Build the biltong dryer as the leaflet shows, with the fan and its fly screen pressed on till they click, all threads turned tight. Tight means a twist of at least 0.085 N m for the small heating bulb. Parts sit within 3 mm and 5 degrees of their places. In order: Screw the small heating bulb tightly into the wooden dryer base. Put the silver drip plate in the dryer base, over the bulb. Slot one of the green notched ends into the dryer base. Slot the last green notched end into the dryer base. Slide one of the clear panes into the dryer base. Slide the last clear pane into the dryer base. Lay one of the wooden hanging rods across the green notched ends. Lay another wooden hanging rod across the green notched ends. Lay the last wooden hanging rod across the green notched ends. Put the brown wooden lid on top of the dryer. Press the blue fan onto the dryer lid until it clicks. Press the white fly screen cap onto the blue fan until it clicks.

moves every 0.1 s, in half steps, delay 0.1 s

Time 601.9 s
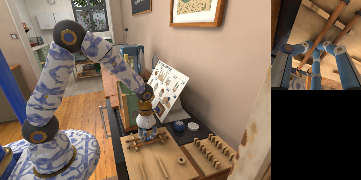C526 R506628378500600500526500403007t500484647i508506645m493506646e452508363

R500500500
R500490500
R500476500
R502458501500496500500
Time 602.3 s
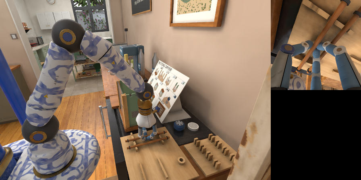C526 R506626378500600500526500403007t500484647i507506645m493506646e452508363

R504442500500490500500
R508430502500480500500
R511420504500470500500
R515418506501466498500
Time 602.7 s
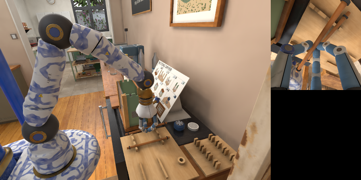C526 R507615378500600500534500406007t500484647i507506645m493506646e445504360

R514418508503464499500
R511422509500464500500
R512424512500464500500i498496498m504496497
R510424515501464498500
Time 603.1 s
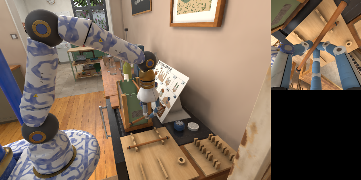C526 R511594380501600501560500420007t500484647i507506645m493506646e439502357

R507428516501466498500
R501432522500466500500i496497498
R497436528500464500500
R492442537500464500500
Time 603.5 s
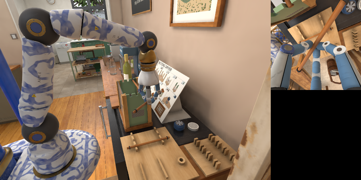C526 R512578384502600502579500439007t500484647i507506645m494506645e436501356

R483450545500464500500
R476462556498464499500
R471470562498464499500
R467478564499464502500
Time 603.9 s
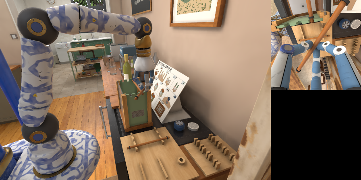C526 R509568393502600502591499460006t500484647i507506645m493506645e435500357

R469486565499464502500
R470494566500464500500
R469502568500466500500
R467512569499466502500
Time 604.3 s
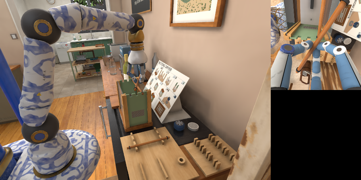C526 R501564409501600502599499489006t500484647i507506645m493506645e434501360

R469520568499464502500
R472530560502466501500
R474538552502468501500
R480538537502474501500
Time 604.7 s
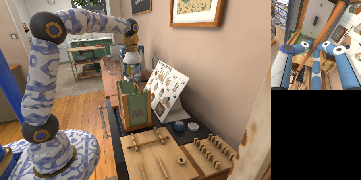C526 R494569423500600501599500515006t500484647i507506645m493506645e437502365

R487532527502482501500
R495516513502490501500
R498506503
hold
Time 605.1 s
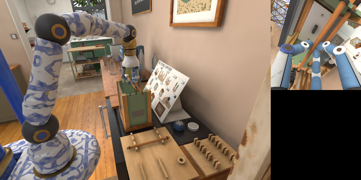C526 R492574428499600501596501527006t500484647i507506645m493506645e438503367

hold
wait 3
R501512498501500498500
R502520497504500498500
R502522497
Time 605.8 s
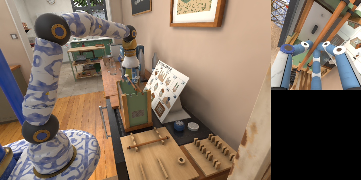C526 R492575428499600502596500527006t500484647i507506645m493506645e438503367

R501522498
R502524501
R500522500
R500514500
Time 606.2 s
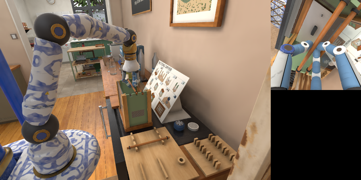C526 R492580427500600503596499527006t500484647i507506645m493506645e438503367

R500506500
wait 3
Rt500503499i498498499m502498499
Rt500499500i499500500m501500500
Ri501500500m499500500
Rt500498500i502501500m498501500
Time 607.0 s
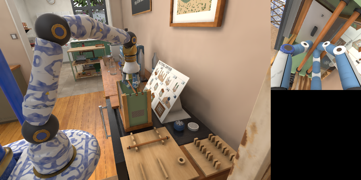C526 R492581427500600503596499527008t500483647i507506646m493506646e438503367

Rt500498500i502501500m498501500
Rt500497500i503501500m497501500
Rt500497499i507503500m493503500
Rt500499500i507503501m492503501
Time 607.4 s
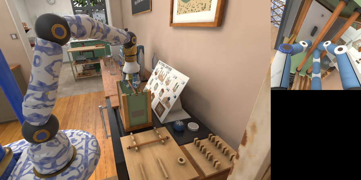C526 R492581427500600503596499527012t500480647i509507646m491507646e438503367

Ri506502501
Rt500501500
hold
Rm498501500
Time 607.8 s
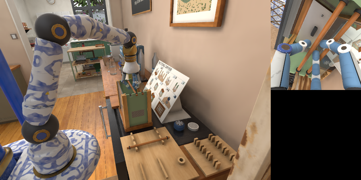C526 R492581427500600503596499527023t500480646i517510646m484510647e438503367

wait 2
R501478498t500499500i501501500m497501500
R503458495500502500500
R508458479501512498500m499501500
R517466463501522498500i501500500
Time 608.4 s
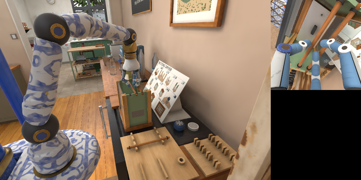C526 R492578427500600503596499527025t500479646i517510647m482510646e438503367

R523468449500530496500m501500500
R528470440501536494500
R529474436503538495500
R530480437503538495500
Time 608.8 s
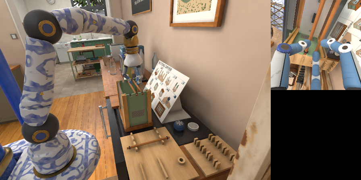C526 R497569417504600504600496505026t500479646i518510647m482511646e434501362

R531490439501538494500
R532502442501538494500
R531516447504536493500
R529532447506536494500
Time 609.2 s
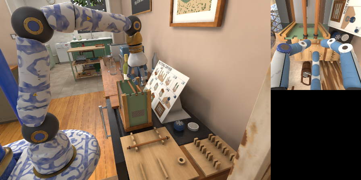C526 R503566405509599504598492480026t500479646i518510647m482511646e430499358

R524544451506538494500
R519554456507536492500
R514558457507536492500
R509558457509536493500
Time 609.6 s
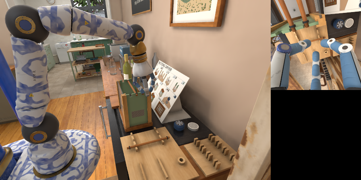C526 R510575393516599506586489450026t500479646i518510647m482511646e429499355

R505556459509536493500
R502556462509536493500
R499558462509536493500
R501558463510536494500
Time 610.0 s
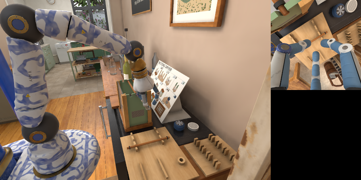C526 R512587384522597507569490428026t500479646i518510647m482511646e427498353

R501560466511536493500
R503562467511536493500
R503558472510534494500
R503554476509532496500
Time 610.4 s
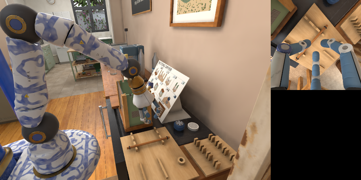C526 R512600377529595508546494411026t500479646i518510647m482511646e428498353

R501544482508526495500
R500532488505518496500
R500518496503510499500
hold
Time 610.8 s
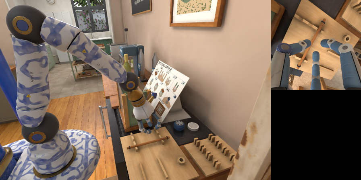C526 R513609373533594507527498404026t500479646i518510647m482511646e431499354

R500502500
hold
hold
hold
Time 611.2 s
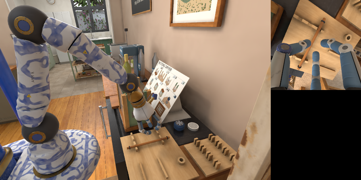C526 R513609373533594507526499403026t500479646i518510647m482511646e432499354

R497512498499500506500
R496522495496500514500
R495532492495500520500
R493538491495500525500
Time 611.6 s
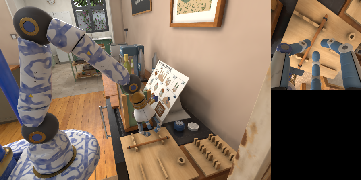C526 R512612372526596506526499403026t500479646i518510647m482511646e435500355

R492540490494500529500
R492542490494500529500
R493540491496500523500
R496540495495500516500t500502500i498499500m502499500
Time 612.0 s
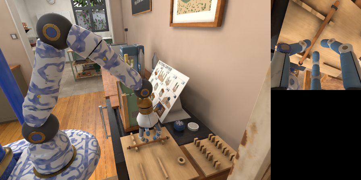C526 R509621370506600502526500403026t500479646i518510647m482511646e446504357

R498540496497500510500t500505500i496498500m504498500
R498534499i496498500
R498522499t500505500i496498500m504498500
Rt500505500i496497500m504498500
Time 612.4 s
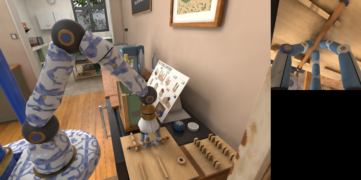C526 R509628369500600500526500403018t500483646i515509647m485509646e453508359

Rt500499500i496497500m504498500
Rt500499500i495497500m504497500
Ri495497499m504497500
Ri499499500m504497500
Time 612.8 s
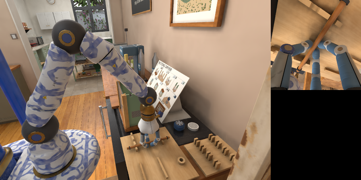C526 R509628369500600500526500403013t500483647i511507647m489507647e454508359

Ri501500499m505497499
Rm505496499
Rt500502499i499499499m503497499
Rt500506498i494496498m504496497
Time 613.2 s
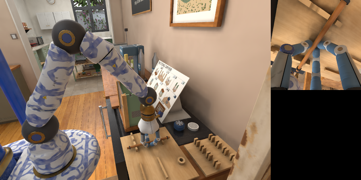C526 R509628369500600500526500403010t500482647i511506646m493505647e454508359

Rt500507497i492495497m506496496
hold
R500500500
R500490500
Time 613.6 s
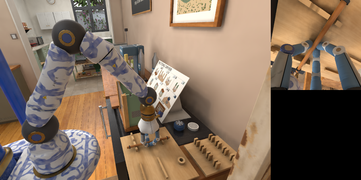C526 R509628369500600500526500403006t500484647i507505646m494505646e454508359

R500476500
R500456500500496500500
R501436503500490500500
R499422506500480500500
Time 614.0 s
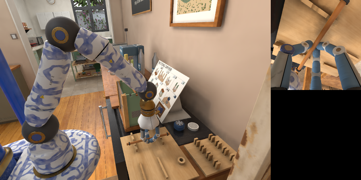C526 R509621369500600500528500404006t500484647i507505646m494505646e450506358

R498416511503470499500
R498418511503464499500
R500418512501464498500
R498418515500464500500
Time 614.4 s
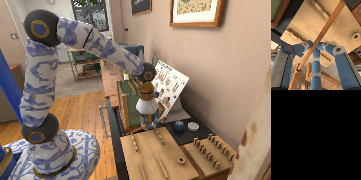C526 R508602371501600501549501413006t500484647i507505646m494505646e440502355

R495420516500464500500
R494422518500464500500
R492426521501464498500
R491430527501464498500
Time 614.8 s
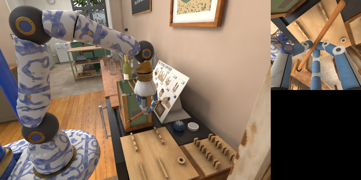C526 R508584375502600502571500429006t500484647i507505646m494505646e433499354

R488434532500466500500
R485442542499466502500
R480452551497464501500
R473464558498464499500
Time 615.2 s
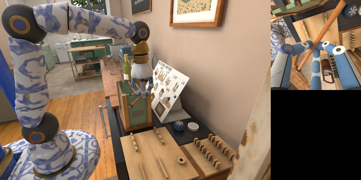C526 R505570383502600502587500451006t500484647i507505646m494505646e429498353

R468472567500464500500
R467482571499464502500
R467492571497466501500
R466500573497466501500
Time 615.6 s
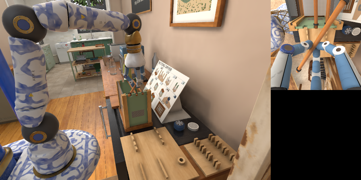C526 R499565396502600501596499473006t500484647i507505646m494505646e427498355

R467506571499464502500
R469514572499464502500
R468522570499466502500
R470530563501466503500
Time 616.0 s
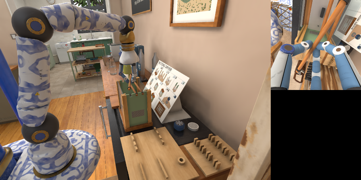C526 R491566413501600499600499503006t500484647i507505646m494505646e430499359

R474538556502468501500
R478538541502476501500
R484530528502482501500
R492518514
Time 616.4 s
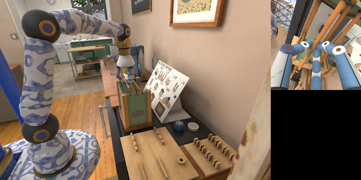C526 R486572423500600499597500522006t500484647i507505646m494505646e432501364

hold
hold
hold
hold
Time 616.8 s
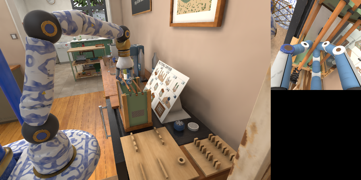C526 R485574425500600500597500526006t500484647i507505646m494505646e433501364

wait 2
R500510500503498499500
R503520499
R503524499503500499500
R500524500
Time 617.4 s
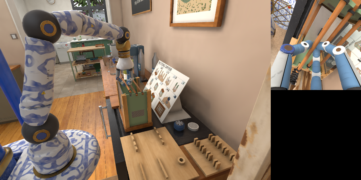C526 R485576425500600501596500527006t500484647i507505646m494505646e433501364

R500522500
R500522500
R500514500
hold
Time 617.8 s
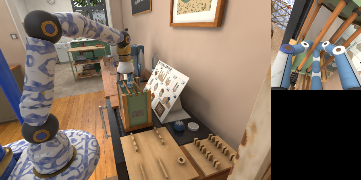C526 R485581425500600502596500527006t500484647i507505646m494505646e434501364

hold
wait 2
Rt500505498i497497498m503496497
Rt500502499i502500499m497500499
Rt500498499i508504500m491504500
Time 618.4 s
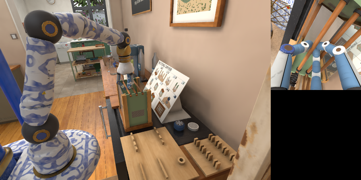C526 R485581425500600502596499527006t500484647i507505646m494505646e434501364

Rt500497500i510504501m489505501
Rt500497500i510504501m490504501
Ri505502500m495502500
Ri501501500m498501500
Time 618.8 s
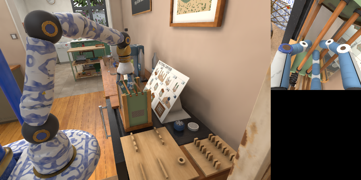C526 R485581425500600502596499527021t500481647i516509646m484509647e433501364

hold
hold
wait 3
R500480500
R499462502t500497500i503501500m497502501
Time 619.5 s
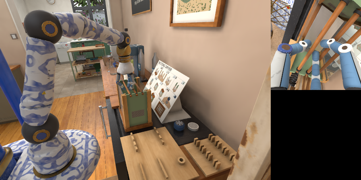C526 R485581425500600502596500527024t500480647i517510646m483510646e433501364

R493462519503506499500t500491500i508504500m493504500
R488472544506512497500t500487500i512507500m488507500
R480476569509518496500t500484500i515509500m486508500
R474474584512524495500t500483500i515509500m485509500
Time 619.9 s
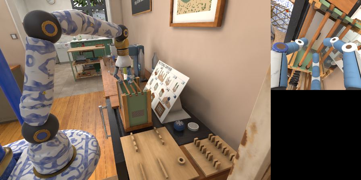C526 R483573432502600505598497521044t500469647i526515646m474515647e433501365

R471478592514526496500
R473484593514526496500
R476496595516528496500e515514534
R478508596518528497500
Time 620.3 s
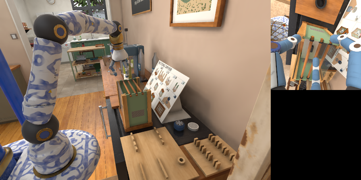C526 R477568452507599513600493500072t500455647i538522646m462522647e434503372

R484530590520526498500m499500500
R486552582521526496500
R492572569523526497500
R496586558522524499500
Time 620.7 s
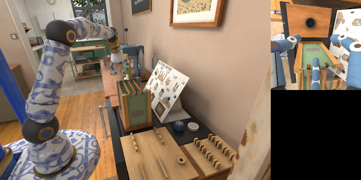C526 R474575472513596525597492479073t500455647i538522646m461522647e437507380

R503592546523524500500
R505598538525524501500
R511594529522522502500
R511586525521520501500
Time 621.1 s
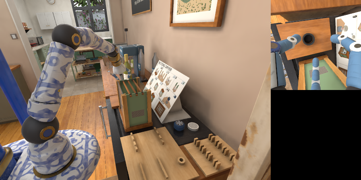C526 R474592481517592536593497463073t500455647i538522646m461522647e438510386

R509572519518516501500
R507552511513510501500
R507528504
hold
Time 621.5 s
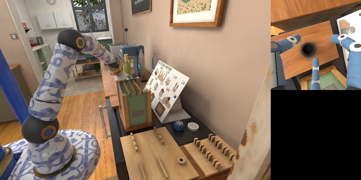C526 R476607486521587544587504452073t500455647i538522646m461522647e439514392

hold
hold
hold
R499510497494500503500
R498516496486500508500
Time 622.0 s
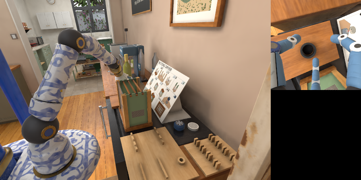C526 R477608486521587544587504452073t500455647i538522646m461522647e439514392

R497524494477500512500
R495528492471500513500
R495530492469500514500
R496532491469500514500
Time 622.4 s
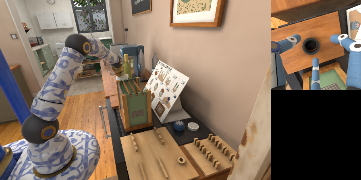C526 R475613484513595528587503451073t500455647i538522646m461522647e442519397

R496532491470500515500
R495530492471500513500t500503500i498499500m503499500
R495532492477500512500t500505500i496498500m504498500
R497534494483502509500t500505500m504498500
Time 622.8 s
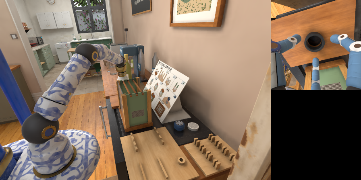C526 R474619482503600506587501451071t500456647i538522646m462522647e446529405

R500536496490502506500t500505500i496498500m504497500
R501538498495500501500t500505500i496498500m504497500
R500526500t500505500i496498500m505497500
Rt500506500i496498500m505498500
